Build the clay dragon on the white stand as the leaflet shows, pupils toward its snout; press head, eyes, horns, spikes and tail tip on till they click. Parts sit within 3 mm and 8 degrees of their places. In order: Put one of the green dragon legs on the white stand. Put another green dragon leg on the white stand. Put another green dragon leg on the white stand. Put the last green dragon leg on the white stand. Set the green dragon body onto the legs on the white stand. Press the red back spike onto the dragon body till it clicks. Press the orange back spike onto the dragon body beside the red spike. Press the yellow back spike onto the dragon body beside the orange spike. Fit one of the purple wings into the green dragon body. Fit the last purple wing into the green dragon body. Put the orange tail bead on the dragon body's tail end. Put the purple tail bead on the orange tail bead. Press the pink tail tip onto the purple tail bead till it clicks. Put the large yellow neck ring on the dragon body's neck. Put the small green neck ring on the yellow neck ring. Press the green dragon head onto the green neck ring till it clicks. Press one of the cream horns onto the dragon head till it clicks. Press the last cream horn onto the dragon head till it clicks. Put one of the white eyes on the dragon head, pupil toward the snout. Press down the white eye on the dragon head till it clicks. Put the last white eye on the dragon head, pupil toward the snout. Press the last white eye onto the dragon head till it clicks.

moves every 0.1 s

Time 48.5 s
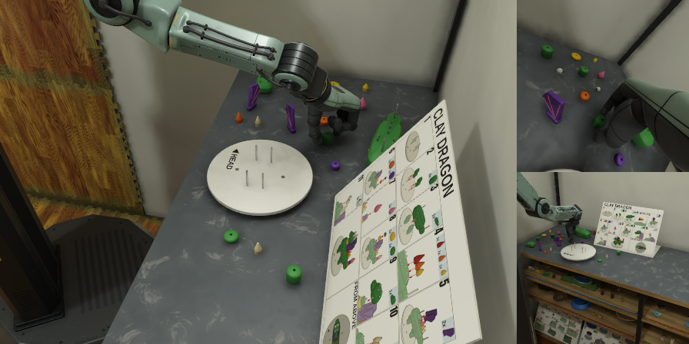C544 R542669461500600500582500557021t520528649i520584650m508552589r487549580e440583457

R500500500
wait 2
Rt500504500i500497500
Rt500507500i501495500
Ri501494500
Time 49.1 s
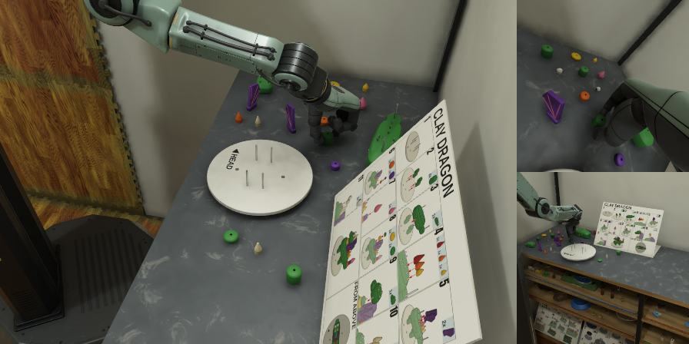C544 R542669461500600500582500557014t520533649i521581650m508552589r487549580e440583457

Rt500505500i501494500
Rt500505500i500495500
Rt500503499i500497499
Rt501508497i501492497m500500498r500500498
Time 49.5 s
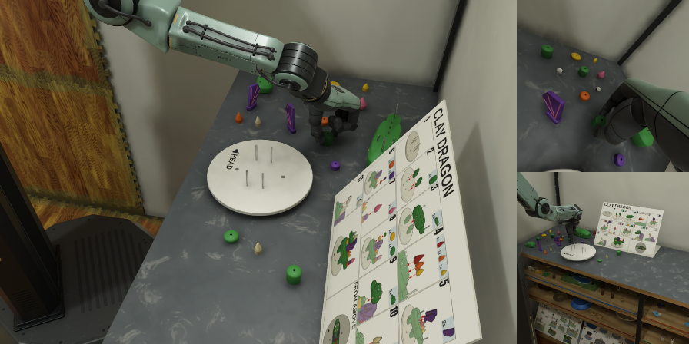C544 R542669461500600500582500557011t520535649i521578650m508552589r487549580e440583457

Rt501514496i502486496m500500496r500500496
R500499500t501515496i502486496
R500496500i502486496m500500496r500500496
R499491500m500500496r500500497
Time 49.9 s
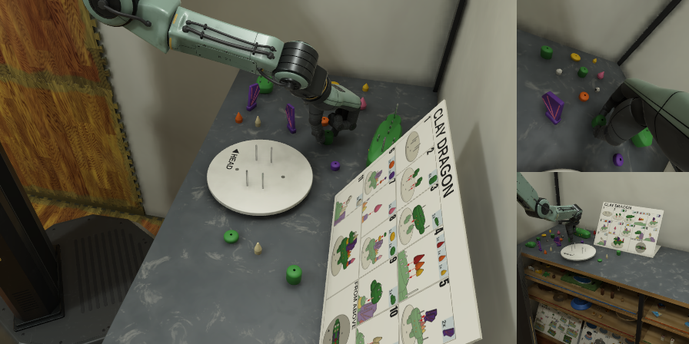C544 R542667461500600500582500557009t519536648i521577650m508553584r487549574e440583457

R496481498m500500496r500500497
R492473494m500500496r500501497
R482472487
R472476481m500500496r500501497
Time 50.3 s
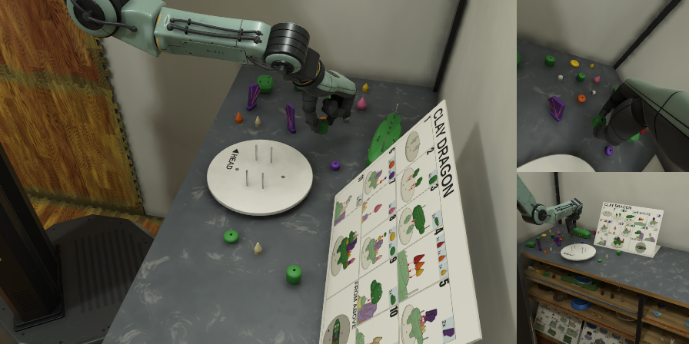C544 R536656457501600500582499557009t519536648i521577650m508553580r487550571e432588458

R465481476
R461485473500499501500m500501497r500501497
R458489471
R458491471
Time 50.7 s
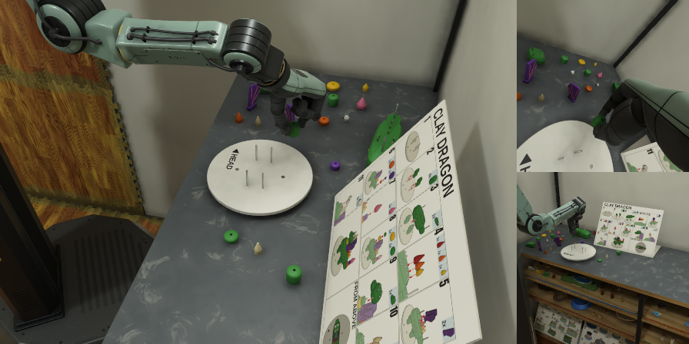C544 R518650445501600500582499557010t519536648i521577650m508554576r487551568e418596456

R465497476500499501500
R475505483
R486506491500499502500
hold
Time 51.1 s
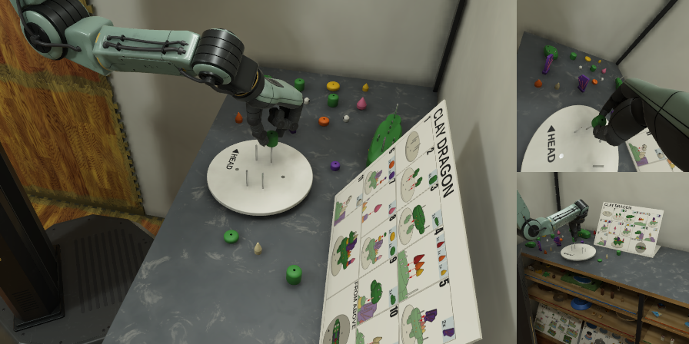C544 R509650439501600500581500558010t519536648i521577650m508554576r487551568e410599456

R500501499
hold
hold
R500500500
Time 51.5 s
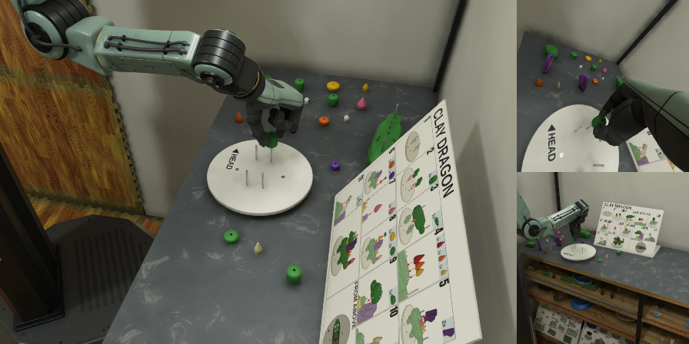C544 R508651439500600500581500558010t519536648i521577650m508554576r487551568e410598455

R500502500
R500503500
R500504500t503515496r499501500
R500506500
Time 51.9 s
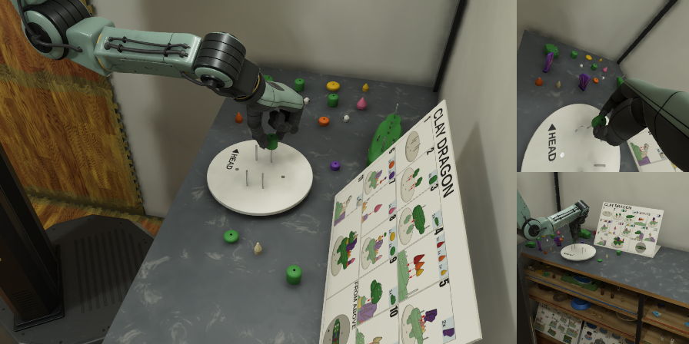C544 R509652439500600500581500558010t520536648i521577650m508554576r486551568e410598455

R500507500
hold
R499501500
hold
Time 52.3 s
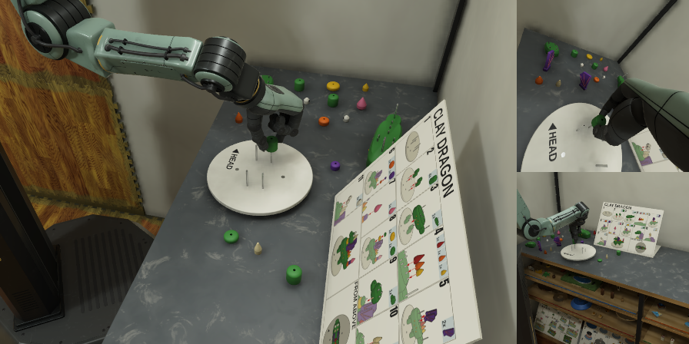C544 R509654439500600500581500558010t520537648i521577650m508554576r486552568e410598456

hold
R500509499
R500517499
R500519500
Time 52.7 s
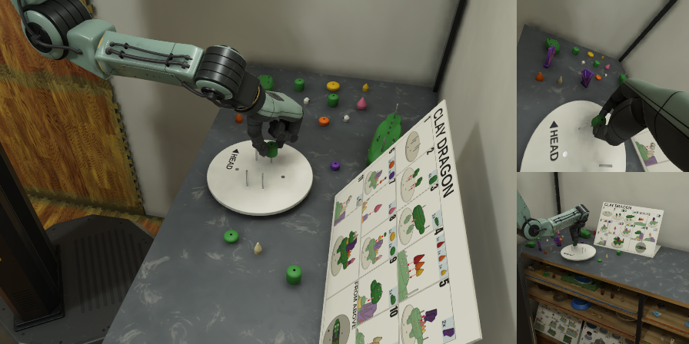C544 R509659439500600500581500558010t520537648i521577650m508554576r486552568e410598455

R499518500
R499512500
R500505500500500500500
R500502500
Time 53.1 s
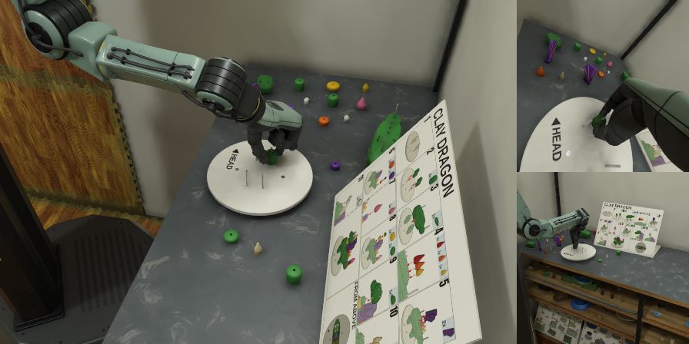C544 R509663439500600500581500558010t520537648i521577650m508554576r486552568e411598455

hold
hold
Rt501511497i501489497
Rt500504499i500496499
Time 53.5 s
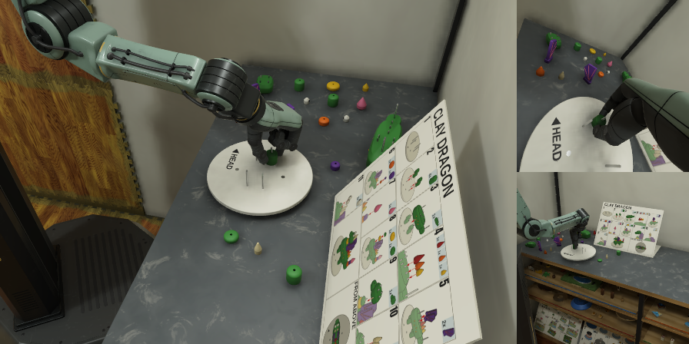C544 R509663439500600500581500558010t520536649i521577650m508554576r486552568e411598455

Rt500499500i500501500
hold
Rt500499500
Rt500499500i500501500
Rt500497500i500503500
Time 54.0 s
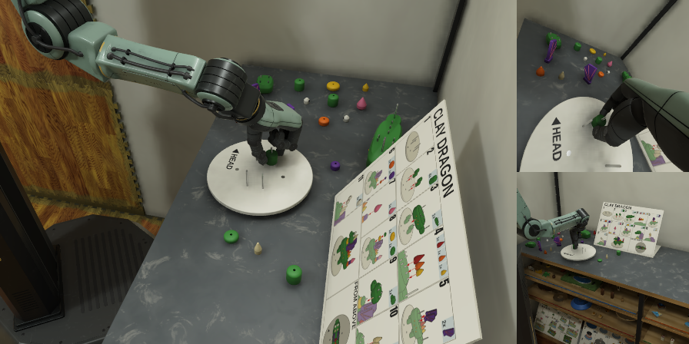C544 R509663439500600500581500558013t520534649i520580650m508554576r486552568e411598455

Rt500494500i499506500m500499504r500499503
Rm500499508r500499506
Ri500502500m500498509r500499506
Rm500500504r501499506
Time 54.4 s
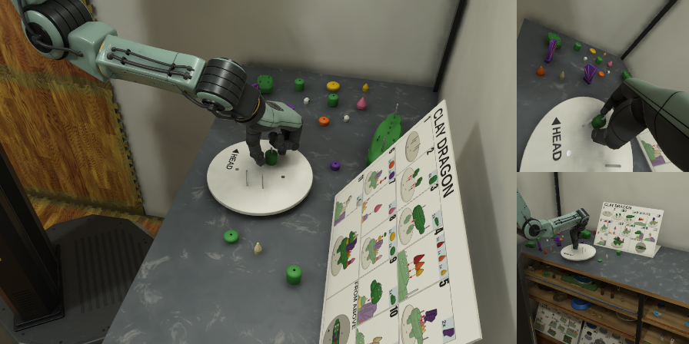C544 R509663439500600500581500558020t520529649i520585650m508552585r486550574e411598455

Ri500499500m500500503r501499505
Rm500500503r500498505
Rm500500503r500499503
R500497500m500500503
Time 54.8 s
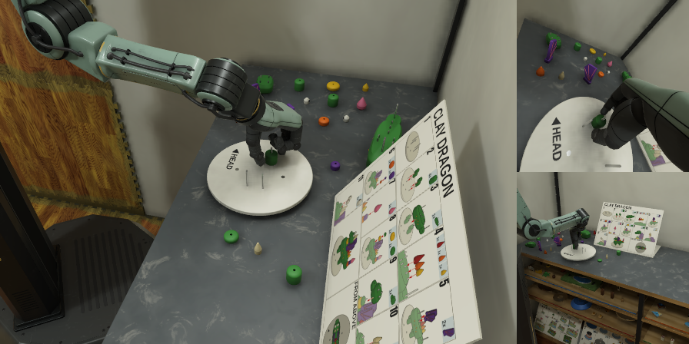C544 R509663439500600500581500558020t520529649i520584650m508552588r487548579e411598455

R500487500m500501502
R502476503
R510471515500501500500
R519472528
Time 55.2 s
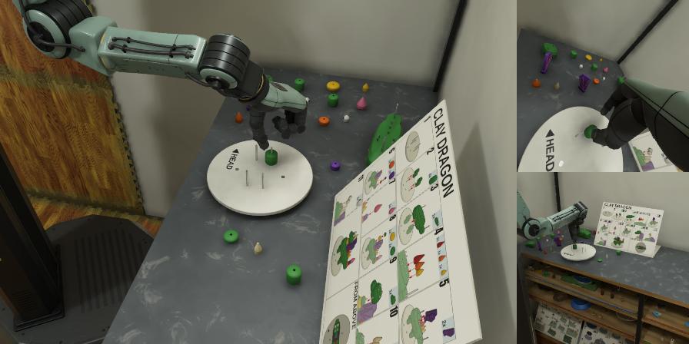C544 R512653443500600500582500558021t520529649i520584650m508552589r487549579e411598456

R525481538500503500500
R529492543500505500500
R529500545501505500500
R529503545501504500500
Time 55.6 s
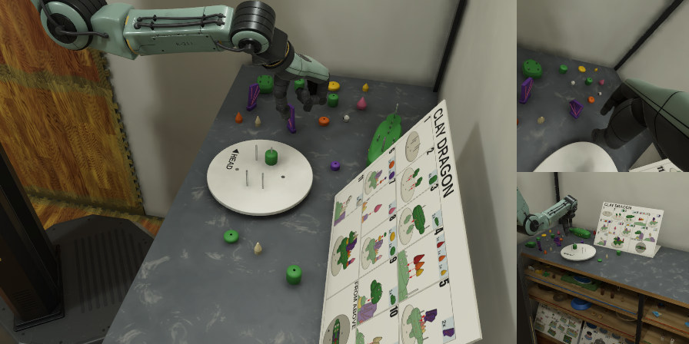C544 R525650462499600500585501552021t520529649i520584650m508552589r487549579e417597461

R529505544500504499500
R529506544500504499500
R528507544500505499500
R529508544500505499500
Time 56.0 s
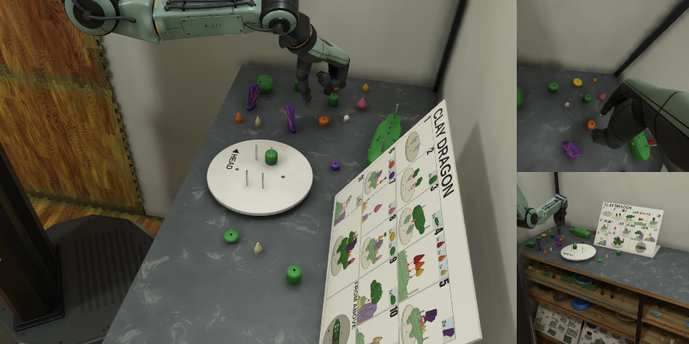C544 R538652481499600500589501546021t520529649i520584650m508552589r487549579e427593467

R528510544501504499500
R527511541501504499500
R520512531500503499500
R513511520
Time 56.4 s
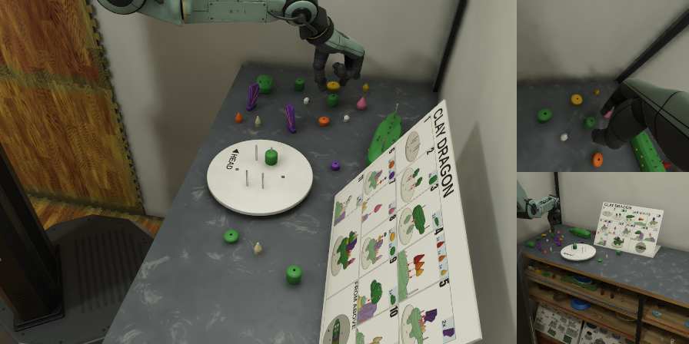C544 R548657497499600500591501542021t520529649i520584650m508552589r487549579e438585474

R506507510
hold
R499501499500501499500
hold
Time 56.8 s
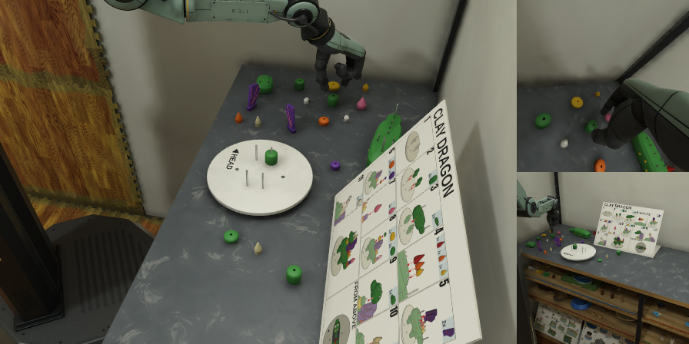C544 R549659499500600500591500541021t520529649i520584650m508552589r487549579e440584476

hold
R501506500
R501513500
R501516500
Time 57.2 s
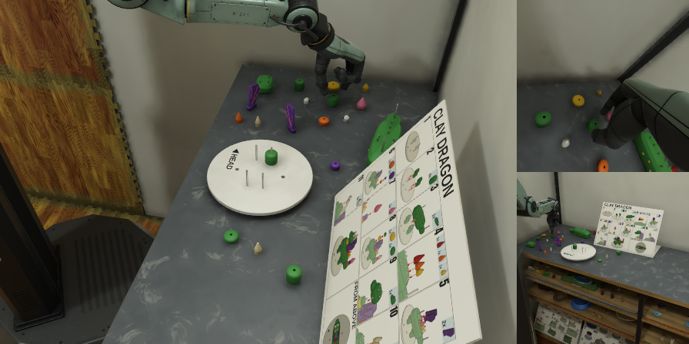C544 R550662499500600500591500541021t520529649i520584650m508552589r487549579e441583476

R500516500
R500513500
R500510500
R499507500
